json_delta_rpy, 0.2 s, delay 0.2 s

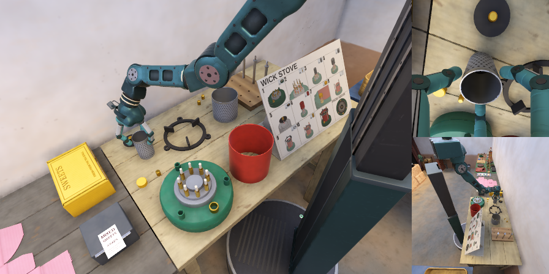R 578 33 94, 0 1 -100, -64 -77 0, 67, tips 0 -41 153, 37 21 152, -37 21 152. Base. Camera 85 491 707, 31 -62 -72, -93 -36 -9

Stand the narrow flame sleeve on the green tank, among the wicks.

{"arm": {"grip": 0.30, "thumb": {"thumb_x": 0.0, "thumb_y": 6.0, "thumb_z": -1.7}, "index": {"index_x": -6.9, "index_y": -4.7, "index_z": -1.7}, "middle": {"middle_x": 6.5, "middle_y": -4.0, "middle_z": -1.8}}}
